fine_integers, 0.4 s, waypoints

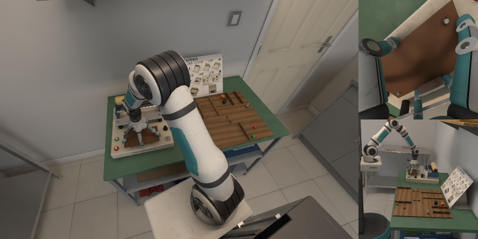R 556 128 75, 0 1 -100, 97 -24 0, 113, tips 0 -69 146, 100 -33 139, 37 50 147, -37 50 147, -103 -34 137. Base. Camera 11 153 818, 57 -29 -77, -45 -89 0
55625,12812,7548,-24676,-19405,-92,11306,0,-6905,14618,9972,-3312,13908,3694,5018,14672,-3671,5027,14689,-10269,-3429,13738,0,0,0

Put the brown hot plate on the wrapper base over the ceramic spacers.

55638,12840,7482,-24672,-19406,-95,11485,0,-7016,14613,9902,-3326,13895,3778,5028,14671,-3746,5042,14688,-10182,-3432,13730,-2,-5,1
